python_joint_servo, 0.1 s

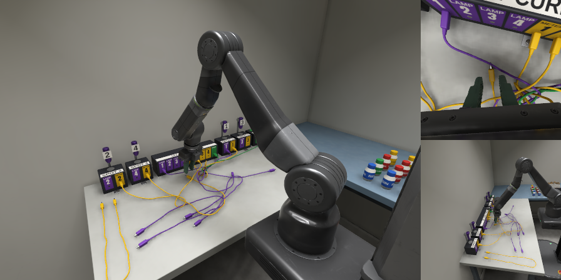R joints -16 52 86 1 30 -3, 613 92 55, 19 6 -98, 31 -95 0, 27. Torso joints 495. Base. Camera -173 452 585, 78 -48 -40, -53 -85 -2
arm.servo_j([-0.278, 0.914, 1.500, 0.018, 0.528, -0.047])
arm.gripper.move(0.027)
torso.move(0.495)
base.move(0.000, 0.000, 0.000)

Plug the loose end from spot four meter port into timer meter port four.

arm.servo_j([-0.277, 0.944, 1.496, 0.023, 0.502, -0.061])
arm.gripper.move(0.015)
